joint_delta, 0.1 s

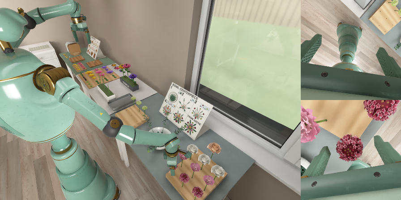R joints -9 56 16 37 81 -72 39, 152 -754 982, 1 -11 -99, -95 -31 3, 88. L joints 122 11 -104 64 163 -121 93, 486 69 1493, 0 0 -100, 0 -100 0, 110. Torso joints 605. Base. Camera -317 -873 1816, 70 37 -61, 44 -90 -3

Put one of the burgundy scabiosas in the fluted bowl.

R496499501505499502503500 L500500500501500500500500 B500500500
